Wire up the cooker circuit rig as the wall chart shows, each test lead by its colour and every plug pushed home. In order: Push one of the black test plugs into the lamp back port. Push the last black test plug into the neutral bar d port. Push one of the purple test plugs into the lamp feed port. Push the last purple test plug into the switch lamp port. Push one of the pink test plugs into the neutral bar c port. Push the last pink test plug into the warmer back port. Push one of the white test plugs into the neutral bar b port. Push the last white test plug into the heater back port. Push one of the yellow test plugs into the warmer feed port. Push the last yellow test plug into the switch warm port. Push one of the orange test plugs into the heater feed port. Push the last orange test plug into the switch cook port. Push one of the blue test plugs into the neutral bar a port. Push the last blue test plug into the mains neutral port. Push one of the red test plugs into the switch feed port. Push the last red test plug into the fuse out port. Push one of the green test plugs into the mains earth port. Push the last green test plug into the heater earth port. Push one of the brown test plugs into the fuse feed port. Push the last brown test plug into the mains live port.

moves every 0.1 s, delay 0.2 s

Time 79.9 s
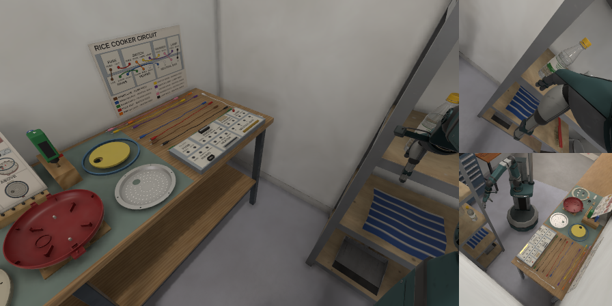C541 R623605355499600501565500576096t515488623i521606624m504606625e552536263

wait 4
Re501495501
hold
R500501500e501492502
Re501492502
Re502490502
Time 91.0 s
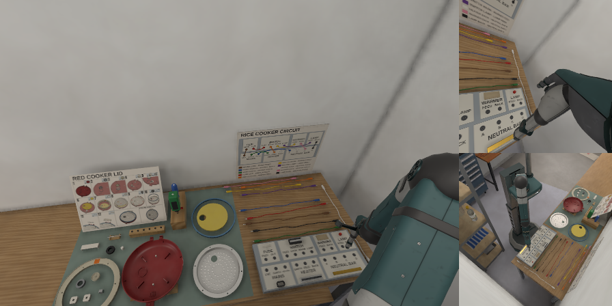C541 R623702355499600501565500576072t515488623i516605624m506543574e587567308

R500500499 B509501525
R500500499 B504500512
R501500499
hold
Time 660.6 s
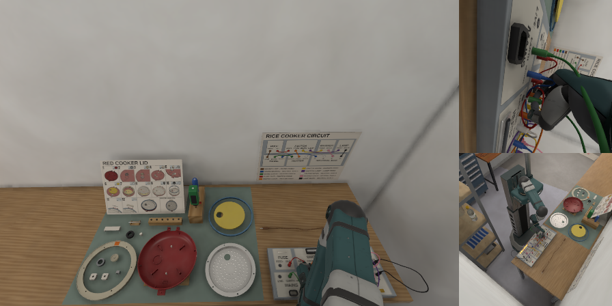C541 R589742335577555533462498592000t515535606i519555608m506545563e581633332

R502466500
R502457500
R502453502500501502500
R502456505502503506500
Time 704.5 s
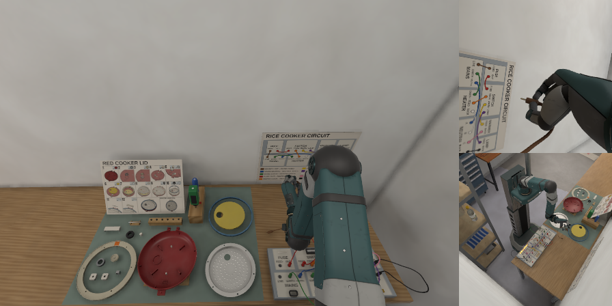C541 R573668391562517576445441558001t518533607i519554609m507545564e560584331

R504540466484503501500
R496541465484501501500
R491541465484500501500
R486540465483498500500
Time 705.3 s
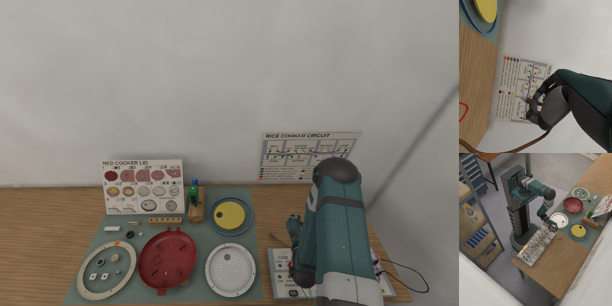C541 R572701362565546561445473579001t518533607i519554609m507545564e561598336

R471528470487489492500
R476531476490490493500
R483536483493492495500
R490538492496496498500
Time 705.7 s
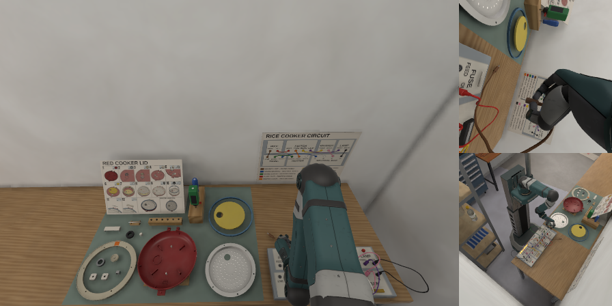C541 R560714349561551560432494573001t518533607i519554609m507545564e552608339

R496536497
R499528499
R499519500
R499510500
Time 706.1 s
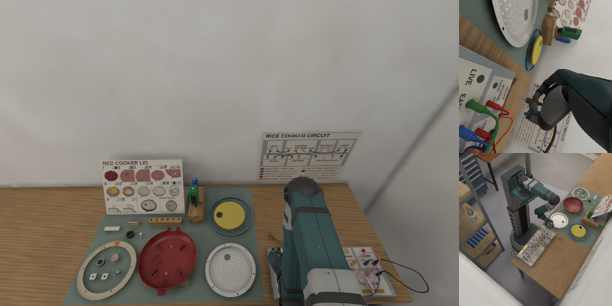C541 R557729346560552561429499570001t518533607i519554609m507545564e550623340

hold
R500500500499500500500
hold
hold
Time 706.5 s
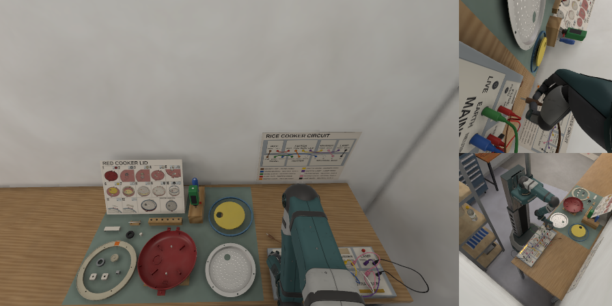C541 R557732346560552561429499570001t518533607i519554609m507545564e550625340

hold
hold
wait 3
R499509500499500501500
R498518500498501503500
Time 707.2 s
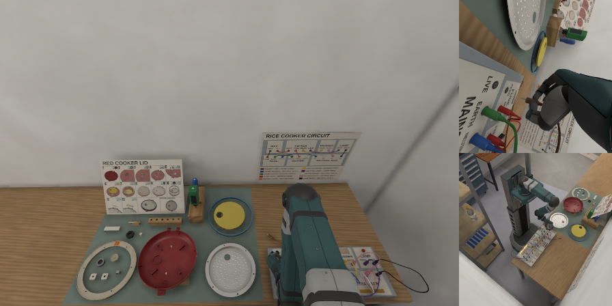C541 R557732346560553561429500570001t518533607i519554609m507545564e550625340

R498519500497501503500
R498513501
R499508500498500501500
R499505500
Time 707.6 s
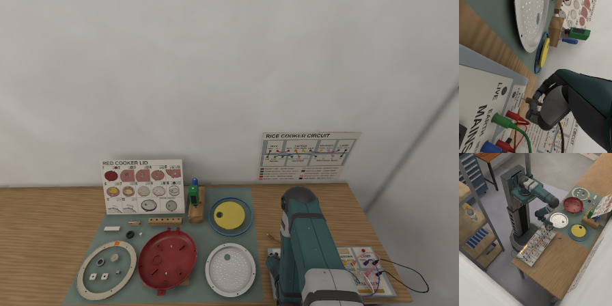C541 R556739346558556559429500571001t518533607i519554609m507545564e549629340

R499503499
hold
R500501498
R500501498
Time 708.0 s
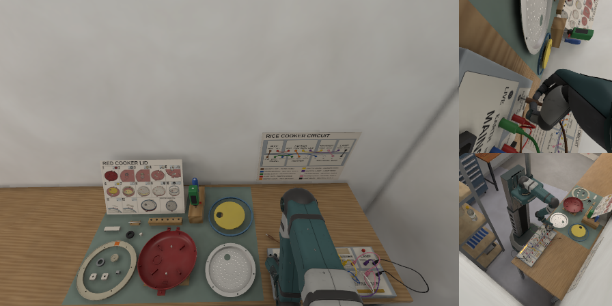C541 R556741346558557558429500571001t518533607i519554609m507545564e549630340

R500501497
R500501497
R500502497500500500500
R500501498t501521487i505479483m500500499
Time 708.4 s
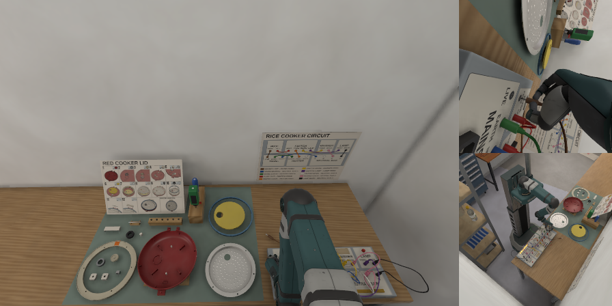C541 R556741345558557558429500571001t518533607i519554609m507545564e549631340

R500501499
R500501500
R500502501
R500502502
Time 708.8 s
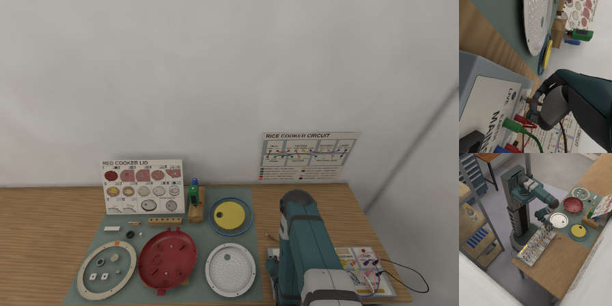C541 R556741344558557558429500571001t517534607i519554609m507545563e549631339

hold
hold
hold
hold
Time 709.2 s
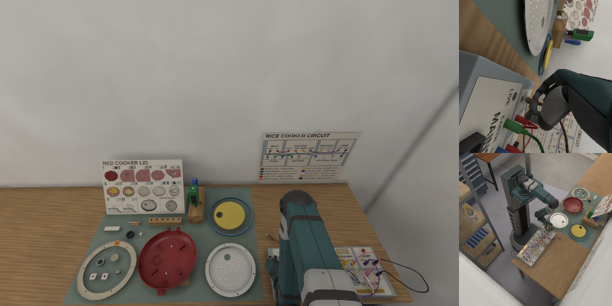C541 R556742345558557558429500570001t517534607i519554609m507545563e549631340

hold
R501501500497503504500
R502503499494505507500
R502505499495504505500
R501506498
R500508498
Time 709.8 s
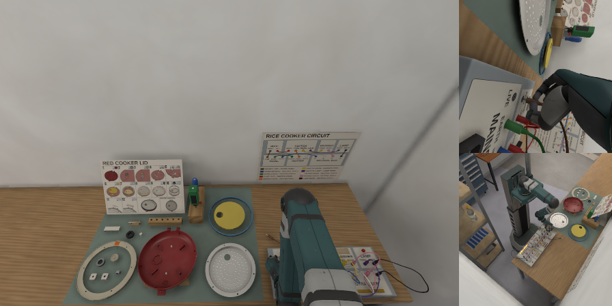C541 R556743344557563553432499573001t517534607i519554609m507545563e550629340

R500509498499500500500
R500509498
R500507498
R500505499
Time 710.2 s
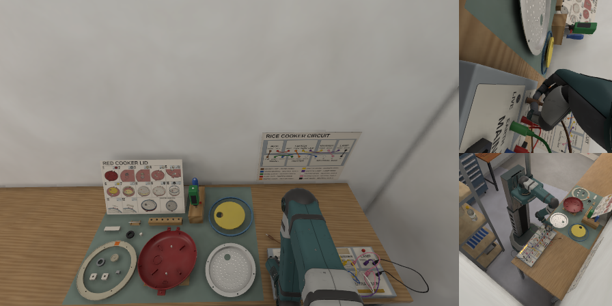C541 R556745344556564552433499574000t516534607i519555609m507545563e550630340

R500503499t505521487i505479484
R500501499
R500500500
R500499500
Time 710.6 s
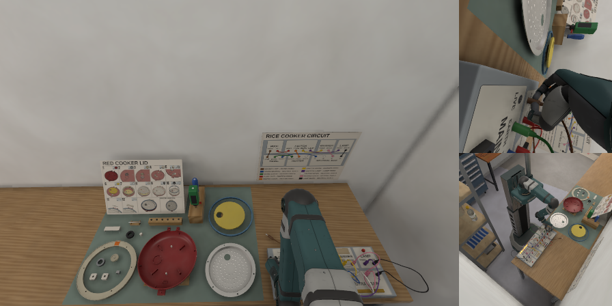C541 R556745344556564552433499574000t515534607i518555610m507545563e550630340

R500498500
hold
hold
Rt504516491i504484488
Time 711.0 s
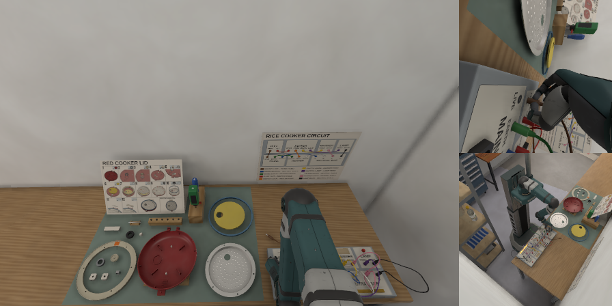C541 R556745344556564552432500574000t515534607i518554610m507545563e550630340

R500500500t501506497i501494496
Rt500499500i500501500
R500501499t500497500i500503500
Rt499494500i499505500
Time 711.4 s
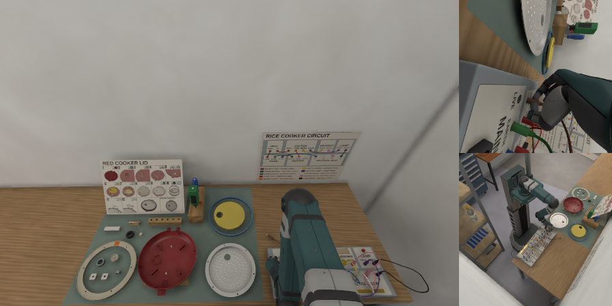C541 R556745344556564552432500574001t516534607i518555610m507545563e550630340

R499500499t500490501i499513498m500499505
R495495495500498500500t501494500i499510498m500498507
R490489490500496500500t502499499m499498508
R489479491500496500500t502502499i500501500m499500506
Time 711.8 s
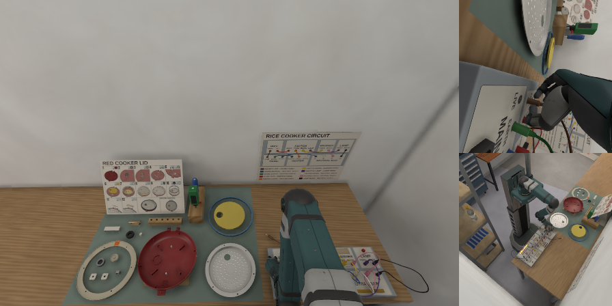C541 R555744343556564552432500573014t515525607i517566608m507543567e549630340

R491468497500497500500i500499500m499501504
R496461504m500501503
R499457508t500501500
R501456510500501501500
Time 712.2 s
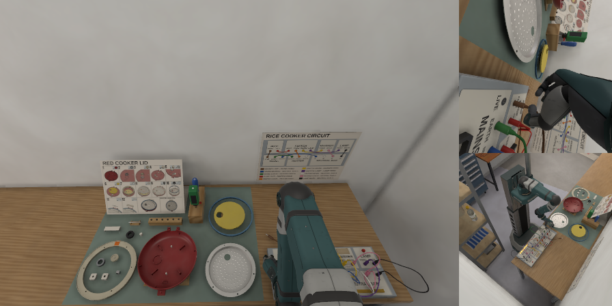C541 R551732342554564555429500570013t517527606i517567608m506543573e546619340

R502456511500502503500
R503461511500506507500
R504469510499509511500
R504482507499511514500
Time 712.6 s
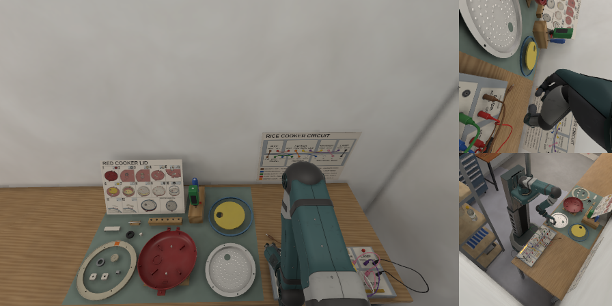C541 R552715346552567552432497573012t517528606i517566608m506543574e546597337

R504493505499511515500
R504499504499512515500
R504501504499512515500
R504501504499512515500
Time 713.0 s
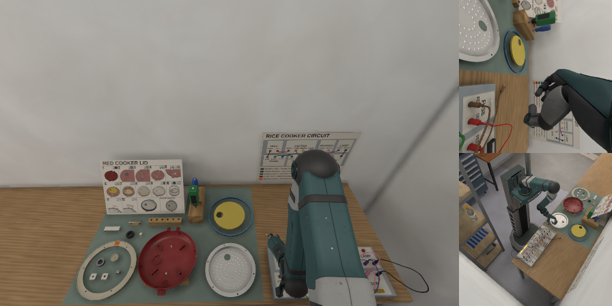C541 R553710348545578543446485583012t517528606i517566608m506543574e549588334

R504500503500512514500
R504500503500512514500
R504501503499512514500
R503501503499512515500
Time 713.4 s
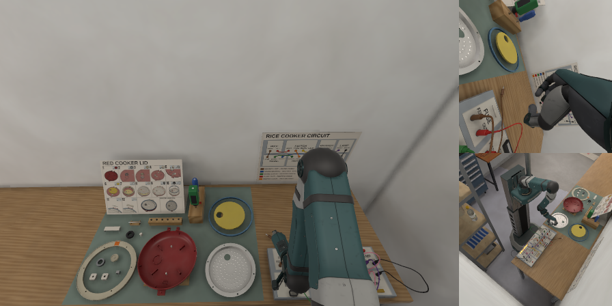C541 R554711349534587536466476591012t517528606i517566608m506543574e552586333

R503500503500512515500
R504500503500512514500
R505501503500512514500
R505501503500513514500
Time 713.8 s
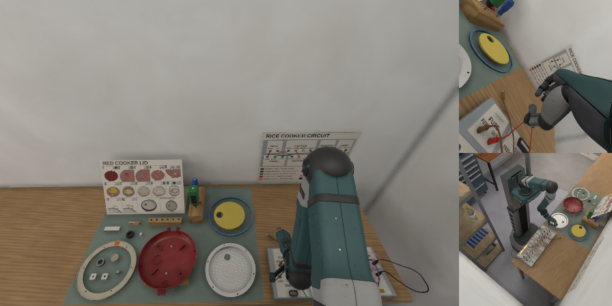C541 R555711350520593530488472595012t517528606i517566608m506543574e554584332

R504501503500513514500
R504501502501513514500
R504502502501513514500
R504502502501512514500
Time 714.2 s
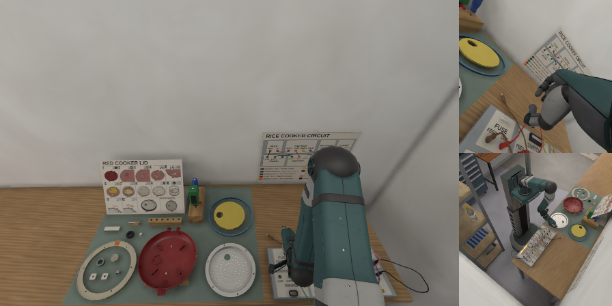C541 R556712352506596528511471595012t517528606i517566608m506543574e557584332

R504501503500512514500
R505501502501513514500
R505502502501513514500
R504506502501513514500
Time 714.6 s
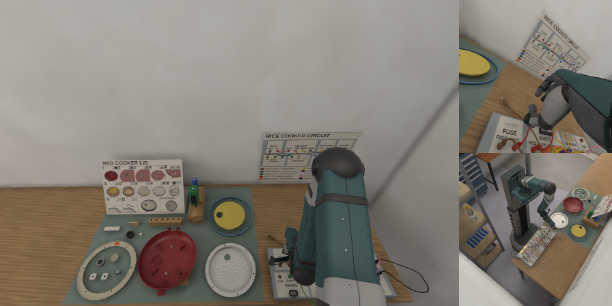C541 R557713353491595530534475591012t517528606i517566608m506543574e559585331

R504510503501512514500
R505517503501513513500
R505523503501513514500
R504531504501513514500
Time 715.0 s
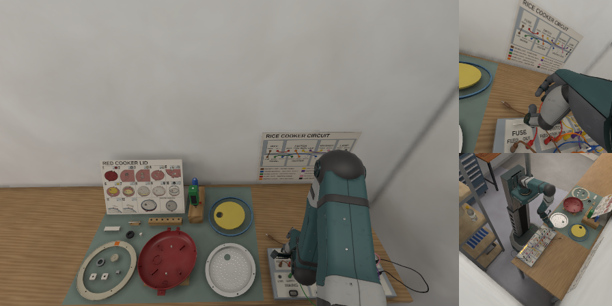C541 R558717354478592534555483582012t517528606i517566608m506543574e561589333

R504536504501512513500
R504537504501512512500
R504533503501511511500
R504524502501508508500
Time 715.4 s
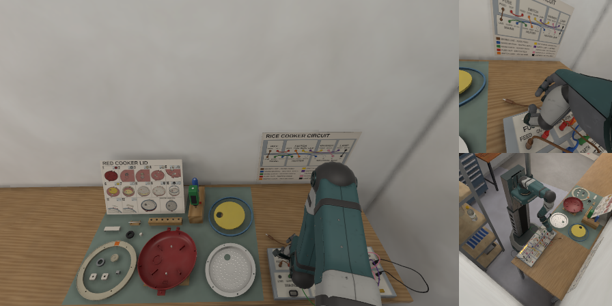C541 R559731356467585540571494570012t517528606i517566608m506543574e564604337

R503515501501505505500
R502507500
R501502500500501501500
hold
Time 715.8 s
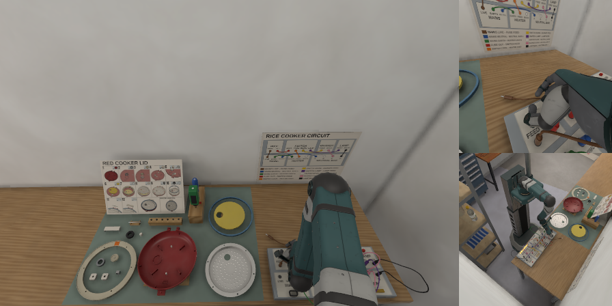C541 R560738357463582544577500564012t517528606i517566608m506543574e565612338

hold
hold
R497504508499497498500
R494509517497494497500
R489514527495491495500
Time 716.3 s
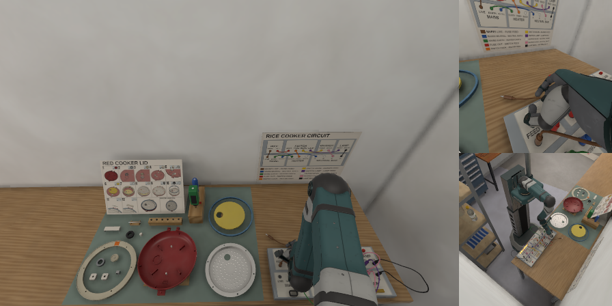C541 R560738357463582544577500564012t517528606i517566608m506543574e564612338

R486517534494488494500
R485519538494487493500
R486520536494487493500
R490520527495490495500
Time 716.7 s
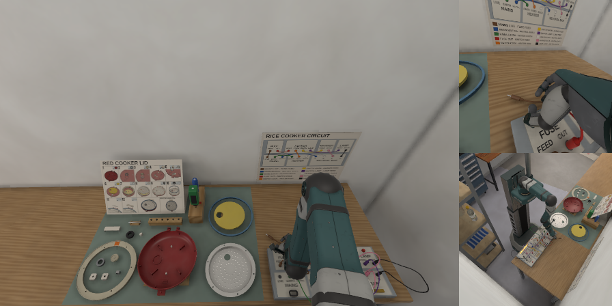C541 R555745369464587533567499575012t517528606i517566608m506543574e558614339

R494519516497494497500
R497515507
R499510502
R500505500
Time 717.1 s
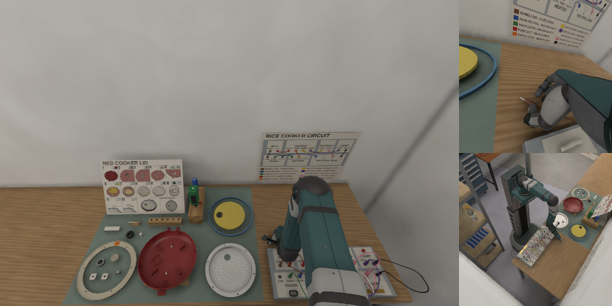C541 R551753378467591523557500582012t517528606i517566608m506543574e555619340

hold
hold
Rt501504500i501495500
hold
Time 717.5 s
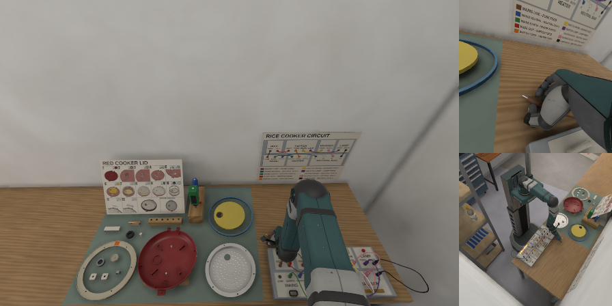C541 R551755379466591523557500582012t517528606i517566608m506543574e555620340

Rt500504500i500495500
Ri500495500
Rt500502500i501495500
Rt500502500i501495500
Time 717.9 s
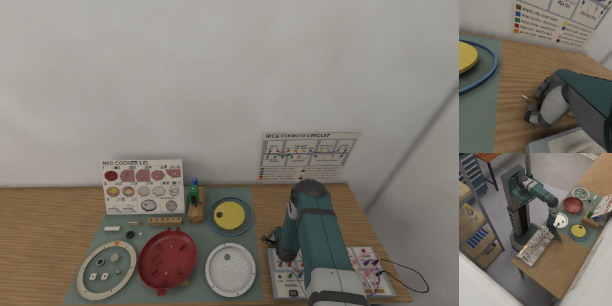C541 R551755379466591523557500582005t518532606i518561608m506543574e555620340

Rt500503500i501495500
Rt500503500i500495500
Rt500500499i500499499
Ri500498498m500500498
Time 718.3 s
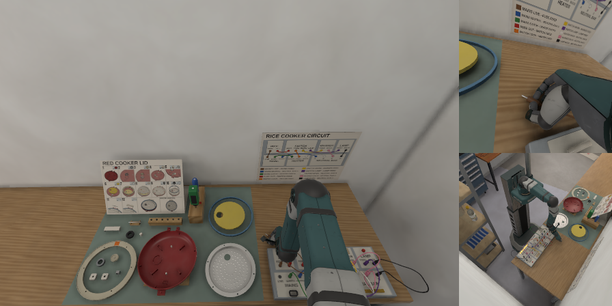C541 R551755379466591523557500582000t518534607i519556609m506544574e555620340

Rm500500497
Rt500503499i500497499m500500497
Rm500500497
Rm500500497
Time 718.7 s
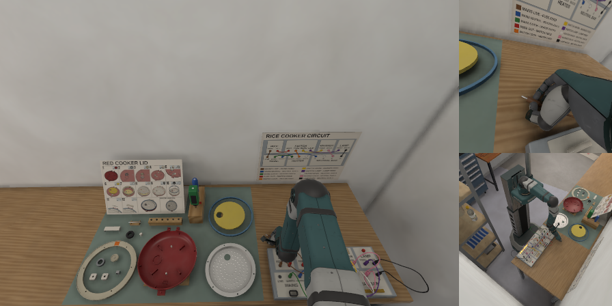C541 R551755379466591523557500582001t517533606i519555608m506544571e555620340

hold
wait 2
R500500501501502502500
R499501502503504504500
R498501502505507506500
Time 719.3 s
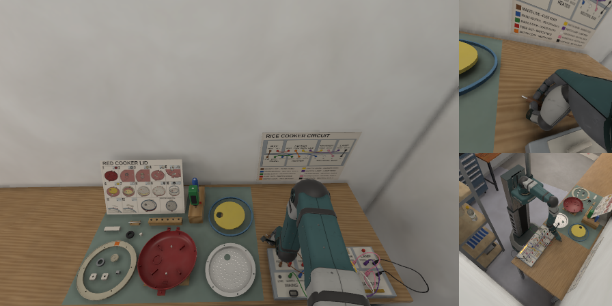C541 R551755379466591524557500582000t517534606i519555609m506544569e555621340

R498501503507508508500
R497502504508509510500
R497502504509509510500
R497502504509508510500
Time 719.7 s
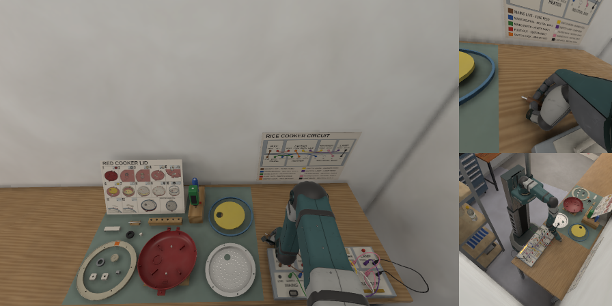C541 R550755380461585534565500576000t517534606i519555608m506544569e555625340

R497502504508507508500
R498502503507505506500
R499502502505503504500
hold
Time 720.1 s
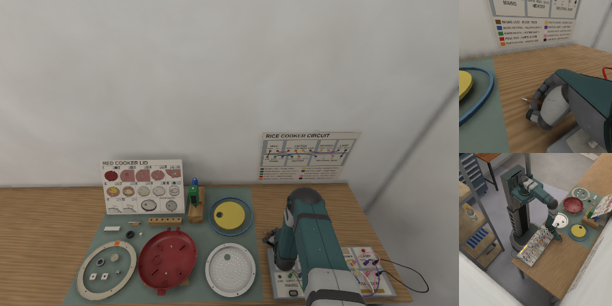C541 R549755382455575548573500568000t517534606i519555608m506544569e554630340

R500502501501501501500
hold
hold
hold
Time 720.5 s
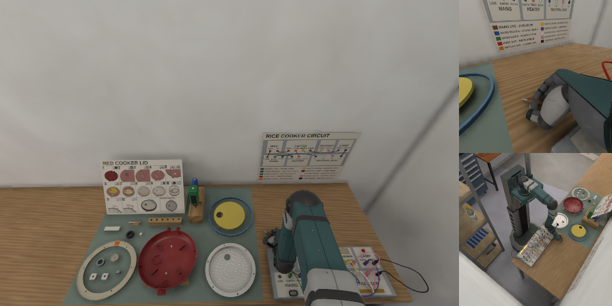C541 R549755383454572552574500567000t517534606i519555608m506544569e554632339

hold
Rt501504498i501495497
Rt501511495i502489494
Rt502518490i504483489m500500498
Rt503521487i505480485m500500497
hold
Rm500500497
Rm500501498
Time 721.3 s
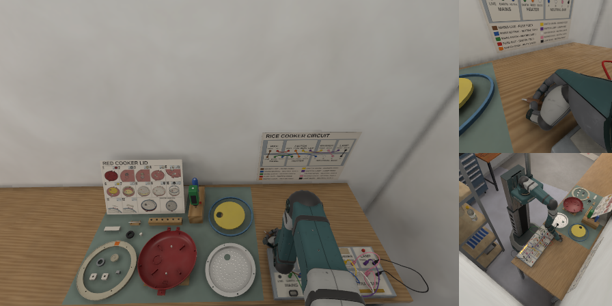C541 R549755383454572552574500567000t518534606i519555608m506544566e554632339

Rm500501498
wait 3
R500500500
R500491499500499498500
R500481497500497496500
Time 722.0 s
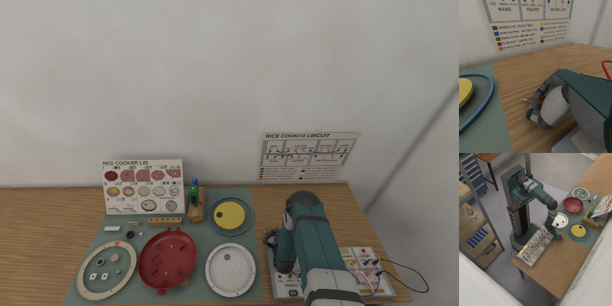C541 R549755383454572552574500567001t518534606i519555609m506545563e554632339

R501472493500494491500t502518490i504483488m500501499
R501468488499491487500t502514492i503486491m500501498
R501466486499489484500t501511494i502488493
R500467486500489483500t502513493i503486491
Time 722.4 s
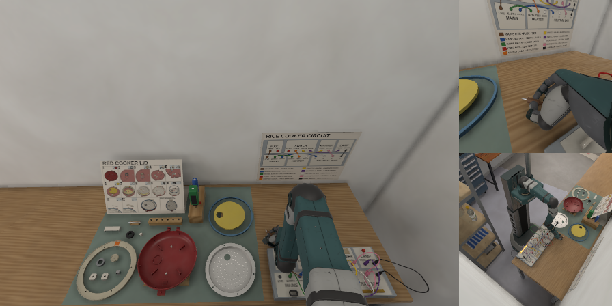C541 R549745379459577548569492572001t518535607i519555609m506545562e554621340

R500467486500489484500t502515491i503484489
R499467485499489484500t502518490i501483488m500500501
R499467485499489484500t503519488i504481486
R499467485500489483500t503521486i505480484
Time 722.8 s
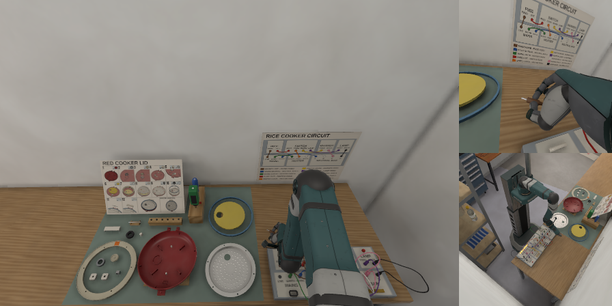C541 R550731373471586542552478582001t517535606i518555609m506546562e554606339

R500468486500489483500
R500468486500489484500t503521487
R499470485499489484500
R499472485499489484500
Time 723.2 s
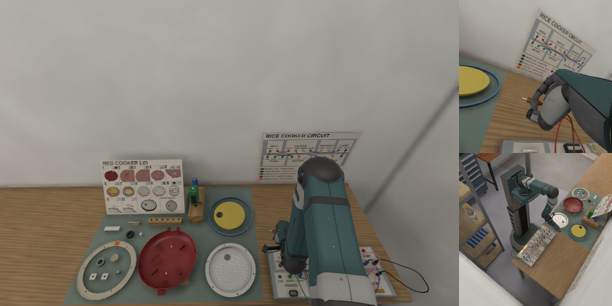C541 R551718367487592538532468589001t517535606i518555609m506546562e554593335

R500478486500489483500
R500485486500489483500
R500493485499489484500t503519488i505481485
R500499485499489484500t502516491i503484489m500500499
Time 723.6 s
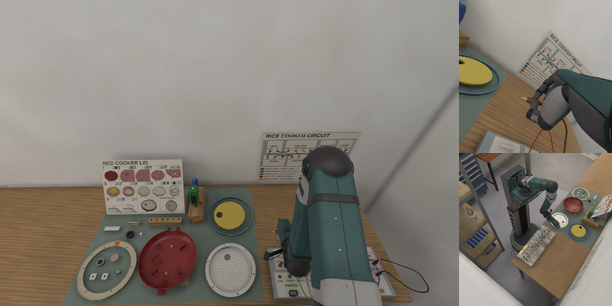C541 R552708360503593537508463593001t517535607i518555609m506546562e553583332

R500504485500489484500t502511494i503488492
R500506485500489484500t501510495i502489493
R501507485500489483500
R501508485500489483500t501510495m500500501
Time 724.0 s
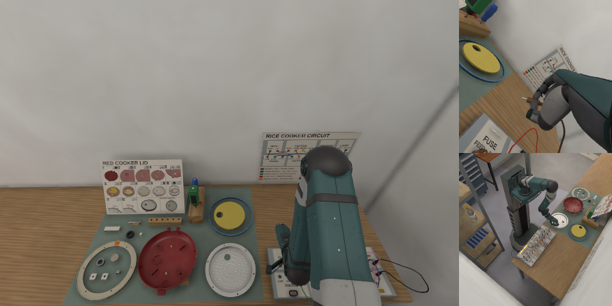C541 R552709354520590538485465592001t518535607i519555609m506546562e552585333

R500508484500490484500
R500508485500490484500
R501508485500490483500
R501508484500489483500
